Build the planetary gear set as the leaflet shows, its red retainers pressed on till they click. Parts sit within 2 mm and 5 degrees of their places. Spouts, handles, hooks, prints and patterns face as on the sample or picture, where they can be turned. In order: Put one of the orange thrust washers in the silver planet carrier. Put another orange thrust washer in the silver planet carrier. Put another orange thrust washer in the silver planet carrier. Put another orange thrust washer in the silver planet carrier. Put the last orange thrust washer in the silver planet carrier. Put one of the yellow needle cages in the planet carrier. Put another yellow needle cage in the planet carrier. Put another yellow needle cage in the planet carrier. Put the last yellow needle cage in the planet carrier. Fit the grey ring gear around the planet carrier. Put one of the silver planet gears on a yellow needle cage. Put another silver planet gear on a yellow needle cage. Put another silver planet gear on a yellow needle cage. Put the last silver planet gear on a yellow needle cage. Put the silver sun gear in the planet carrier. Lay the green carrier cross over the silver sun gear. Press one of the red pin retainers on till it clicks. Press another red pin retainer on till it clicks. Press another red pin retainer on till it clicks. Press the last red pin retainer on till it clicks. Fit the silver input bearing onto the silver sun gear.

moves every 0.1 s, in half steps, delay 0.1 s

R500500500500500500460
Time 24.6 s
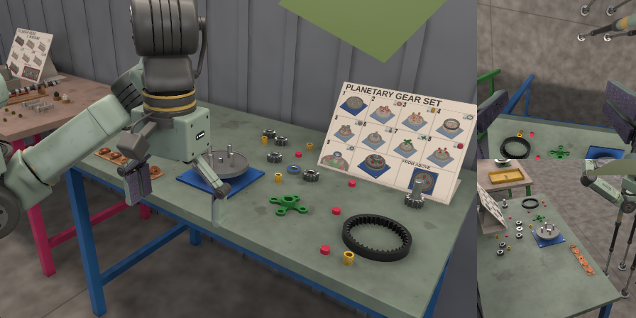C526 R479577366500600500412500547120e453558441

R495502512500494500460
R490506531500486500460
R482512553500476500460
R477516571500466500460
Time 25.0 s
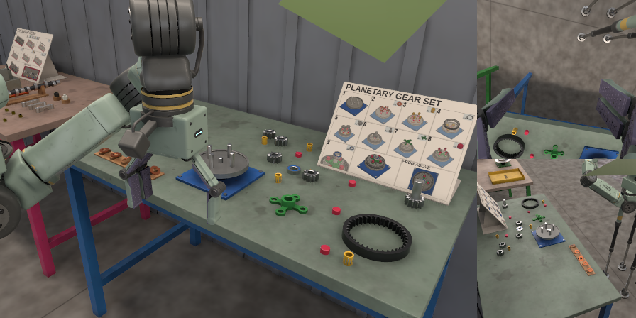C526 R477578370500600500409500541104e452558444

R474518579500462500460
R474518579500462500460
R474518582501462502460
R474518582500462503500
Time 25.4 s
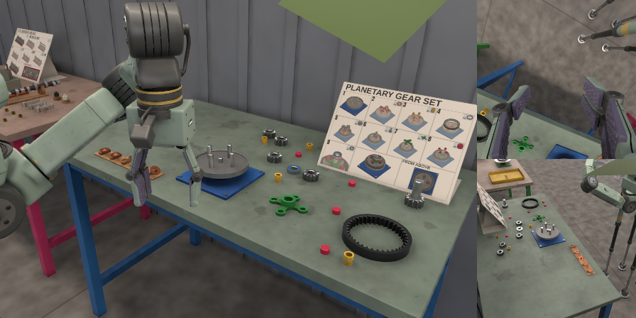C526 R472582386501600500401501514068e443560460

R472518580500462503500
R474518579501462502500
R474518582501460502500
R474518582500460500500
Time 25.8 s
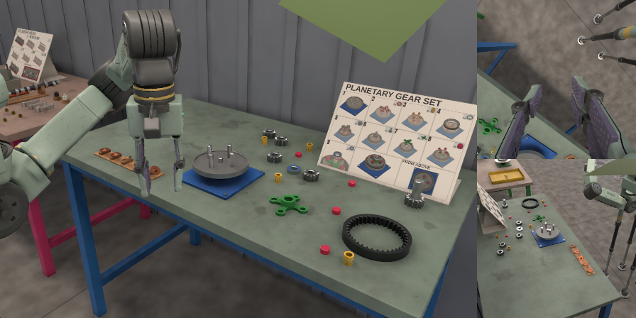C526 R466586404500600500401500486042e430562475

R474518579500462500500
R474518579501462502500e411500544
R474518582501462502500e400494538
R472518580501464502500e409504532
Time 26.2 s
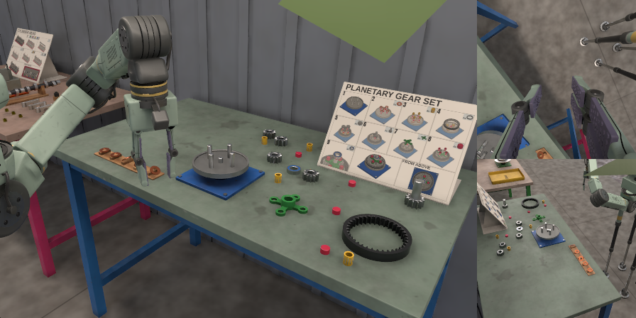C526 R460590421500600500409500458042e413565486

R474518579501462502500
R475518581500462500500
R475518581500462500500e414508517
R472518580501462502500e403492505
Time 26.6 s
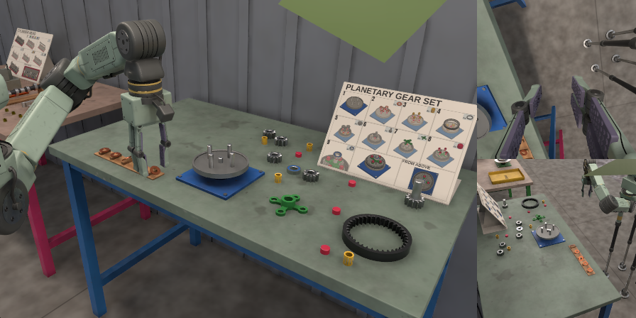C526 R455593438500600499424500435042e394568493

R472518580503462500500e408496501
R474518579502462499500
R474518582500462500500
R474520582501460502500e431508497
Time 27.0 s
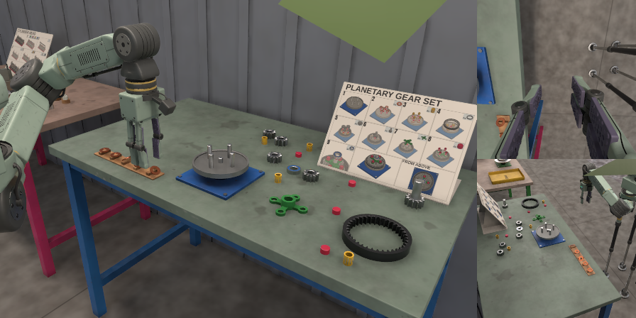C526 R449597455501600500446500416042e376568494

R474524579501462502500e427488484
R474528576501462502500e430488481
R478532562502466499500
R486536544502474499500
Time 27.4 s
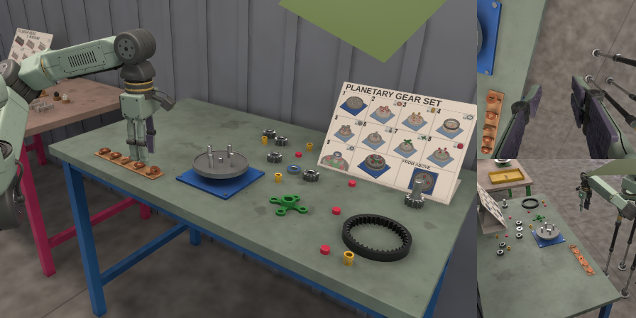C526 R443603472500600500471500404042e361568492

R493528525500484500500
R498514507
hold
hold
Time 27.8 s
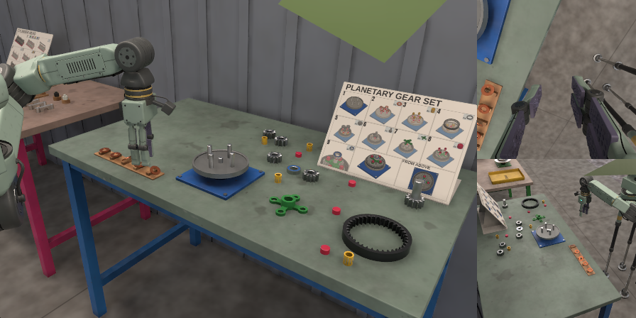C526 R442608476500600499481499402042e356571491

R500500503502498499500
R493504519500490500500
R486510539500480500500
R481516557500472500500
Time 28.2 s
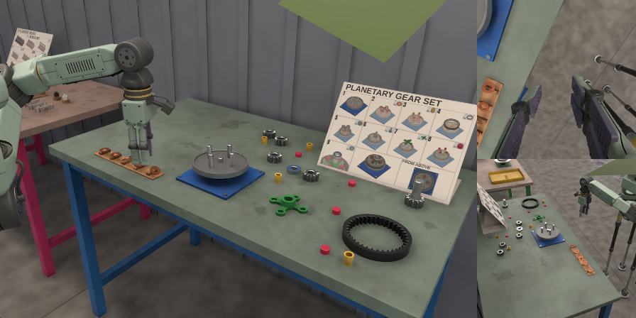C526 R441608479500600500486500401042e355571491

R477518565500466500500
R476518572501464502500
R474520573501462502500
R476520572500462500500
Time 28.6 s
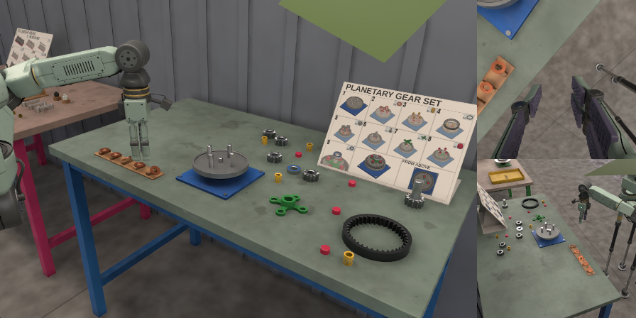C526 R436612493500600500510500401042e349573490

R476520572502462499500
R476518572503464500500
R474518573501462502500
R476520572500462500500
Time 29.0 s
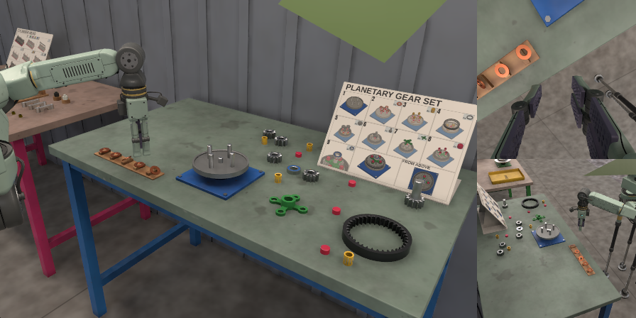C526 R431616508500600500537500407042e345574488

R476520572502464499500
R476520572503464500500
R477522571501462502500
R476530569501462502500
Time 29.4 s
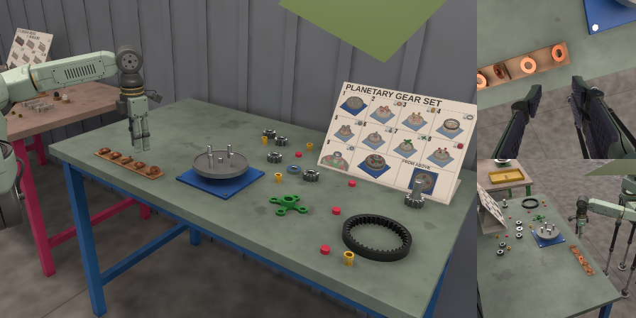C526 R426621524500600500561500421042e344576488

R479534564503464500500
R483538547502472499500
R491538526502482499500
R496526511501490502500
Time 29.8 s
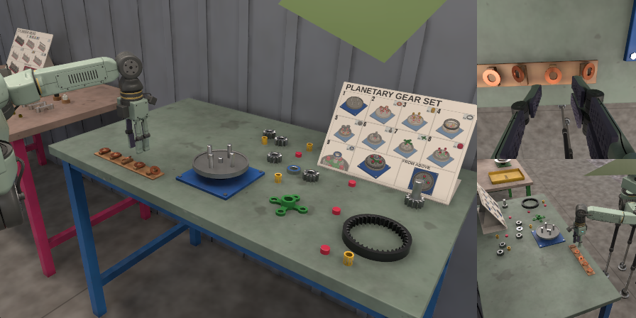C526 R421628535500600499578500437042e345578490

R500510503
hold
hold
hold
hold
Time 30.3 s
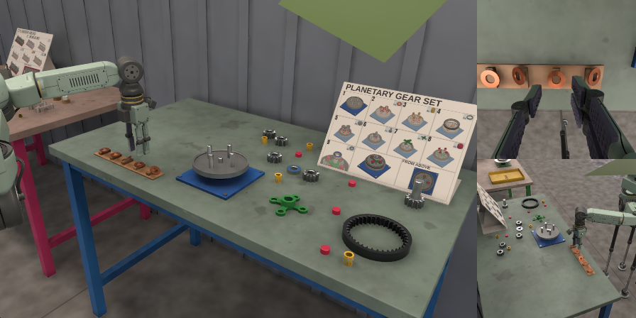C526 R421631536499600500580501440042e345580490

hold
R501514502
R501528502
R500542500
R498544501
R498538501
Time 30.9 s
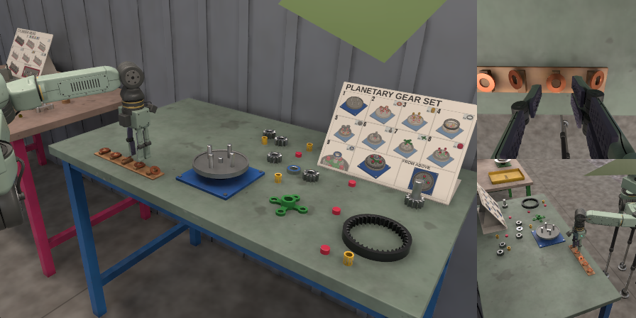C526 R421636536499600500580501440042e344582491

R500528500
R500514500
R500504500
hold
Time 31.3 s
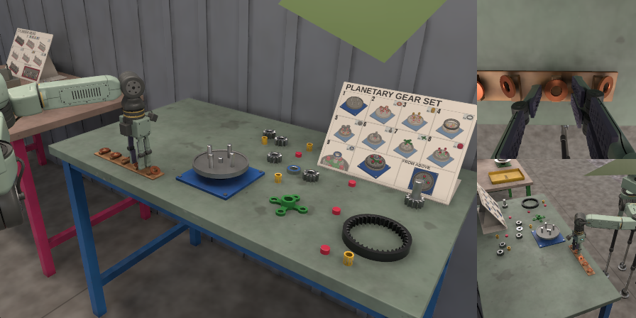C526 R421642537499600500580501440042e344585491

R500500500499502498480
hold
R500500500500500500500
hold
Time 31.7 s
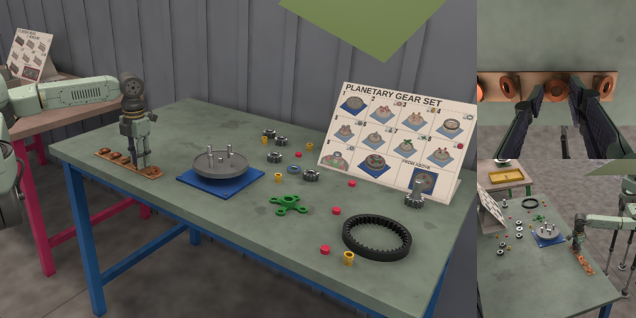C526 R421642537500600500579500439032e344585491

hold
hold
hold
hold
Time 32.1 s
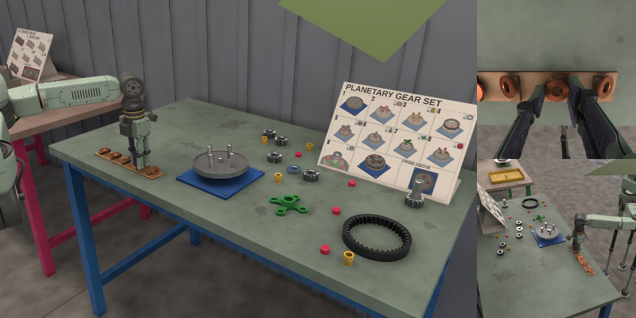C526 R421642537500600500579500439032e344585491

R502480499
R506460498
R529446491
R554442482
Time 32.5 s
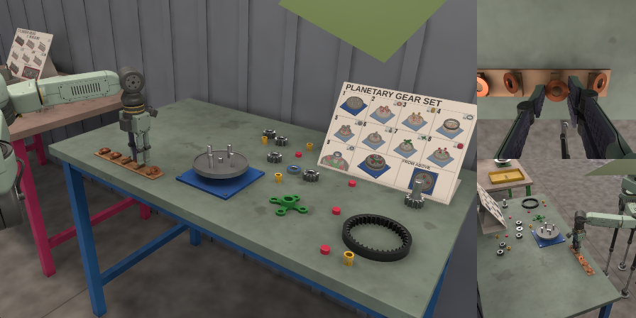C526 R422636536500600500579500439031e344583491

R575446474500498500500
R589454467
R594462465
R596468466
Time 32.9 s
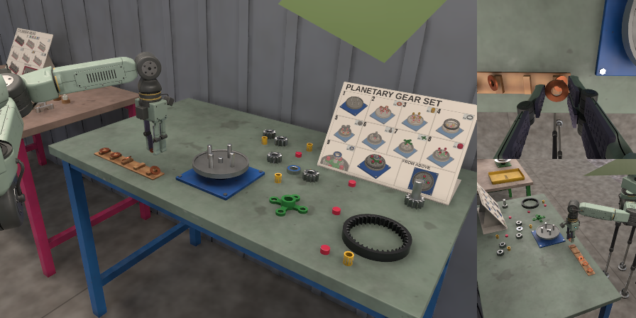C526 R439626530500600500580500440031e355577493

R596470466
R596470466500498500500
R597470465
R594472465
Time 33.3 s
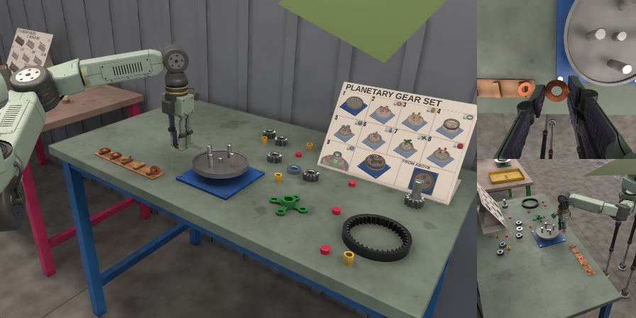C526 R459619523499600500580500441031e373573495

R593478466
R586488470502498499500
R561508478
R535524488
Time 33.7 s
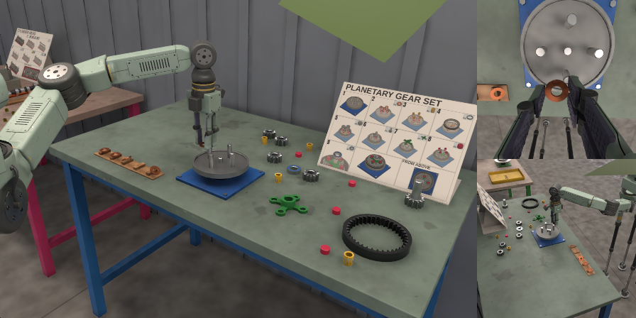C526 R478615516499600500581501441031e391570494

R513524497
R504514499
R500506500
R497504500
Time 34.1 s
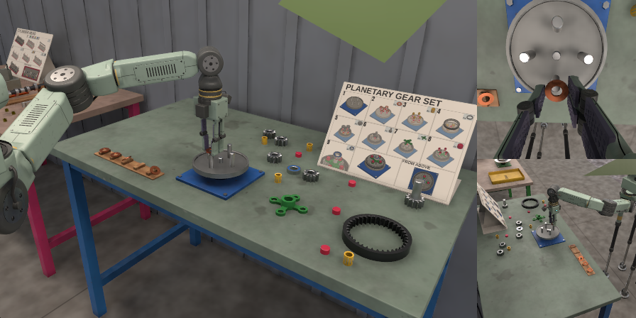C526 R481619515500600500581500441031e394572494

hold
hold
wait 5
R501504502
R500508503
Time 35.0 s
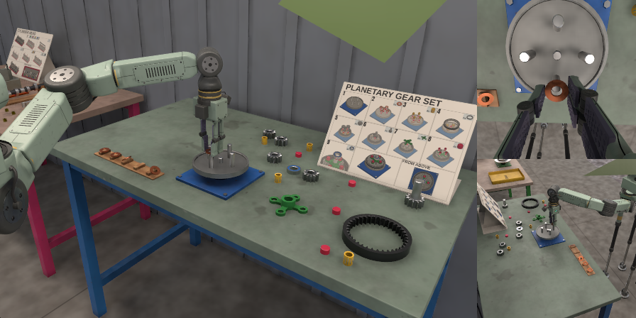C526 R481620515500600500581500441031e394572495

R498510501
R500510500
R500512500
R500512500
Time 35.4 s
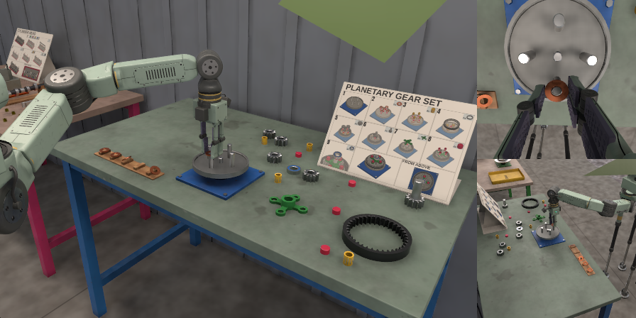C526 R481622516500600500581500441031e394573495

R500510500
R500510500
R500512500
R500512500e498512504
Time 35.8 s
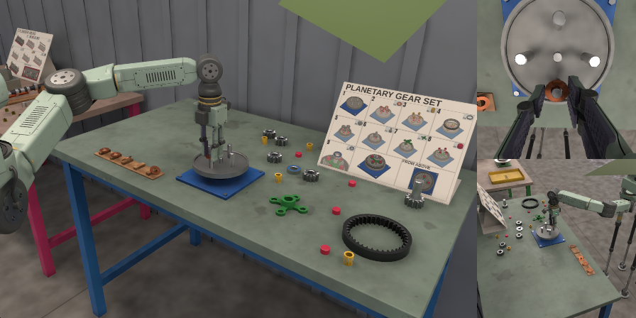C526 R480624515500600500581500441031e393574495

R500510500
R500510500
R500512500
R502512499
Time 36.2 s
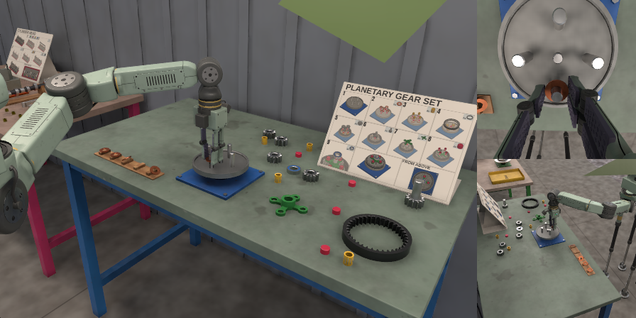C526 R480627516500600500581500441031e393576496

R500512500
R500510500
R500510500
R500510500
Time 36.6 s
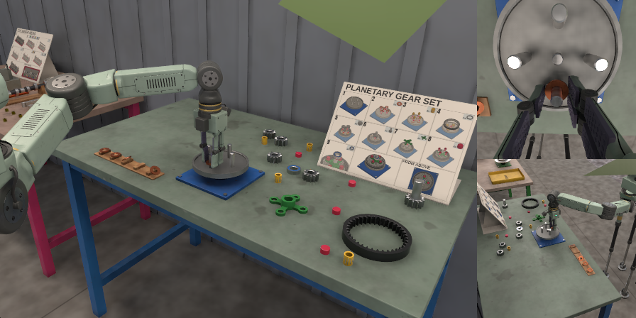C526 R481629515500600500581500441031e393577496

R500512500
R500512500
R500512500
R500508500
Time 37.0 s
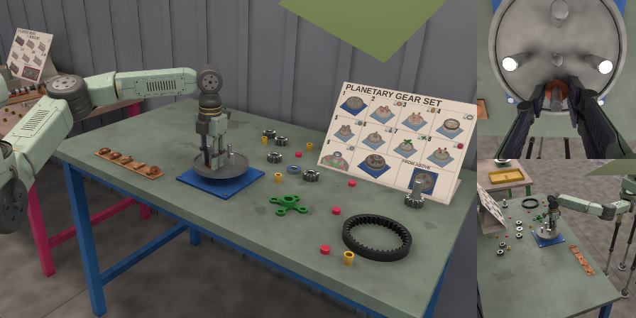C526 R481632515500600500581500441031e393578497

R500504500
hold
hold
R500500500500500500510
R500500500500500500509
